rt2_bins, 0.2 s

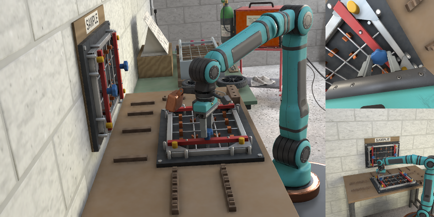R 430 408 83, 1 0 -100, 36 93 0, 40. Camera 380 1728 663, 14 -93 -34, -99 -12 -8

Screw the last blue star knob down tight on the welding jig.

0 128 127 128 129 127 46 186
